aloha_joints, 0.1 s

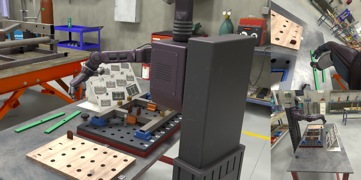R joints 80 13 -87 75 91 -53 -20, 535 107 141, 1 -2 -100, 22 98 -2, 15, tips 13 25 104, 20 53 105, 6 53 105, -8 34 55, -18 33 50. Torso joints 694. Base. Camera -555 768 588, 70 -65 -31, -67 -74 3
[1.402, 0.221, -1.522, 1.301, 1.587, -0.933, -0.341, 0.19, 0.013, 0.025, 0.104, 0.020, 0.053, 0.105, 0.006, 0.053, 0.105, -0.008, 0.034, 0.055, -0.018, 0.033, 0.050, 0.694, 0.000, 0.000, 0.000]

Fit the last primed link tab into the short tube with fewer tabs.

[1.384, 0.137, -1.504, 1.278, 1.648, -0.975, -0.474, 0.19, 0.013, 0.025, 0.104, 0.020, 0.053, 0.105, 0.006, 0.053, 0.105, -0.008, 0.034, 0.054, -0.018, 0.033, 0.050, 0.694, 0.000, 0.000, 0.000]
